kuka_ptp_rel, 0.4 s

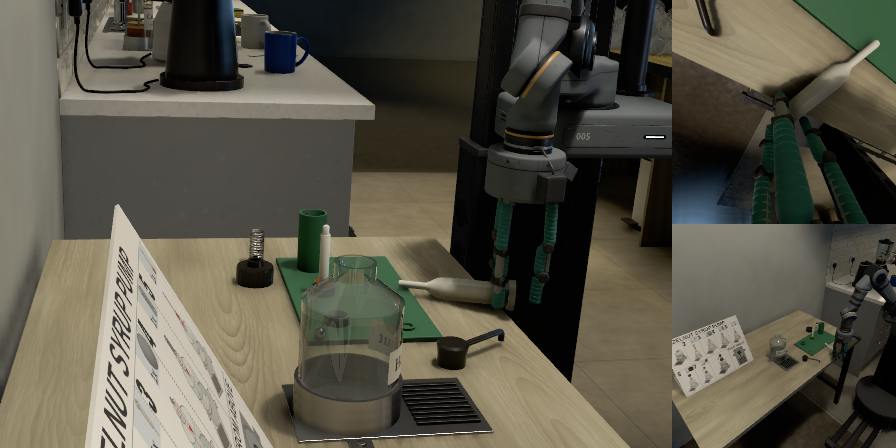R joints 39 -10 37 126 -5 20 -15, 446 -247 21, 0 0 -100, -32 -95 0, 52. Torso joints 705. Base. Camera 1555 -734 467, -93 20 -29, 19 98 5

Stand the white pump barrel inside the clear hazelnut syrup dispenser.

PTP_REL {A1 0.00, A2 0.02, A3 0.56, A4 0.00, A5 0.13, A6 -0.63, A7 0.18}
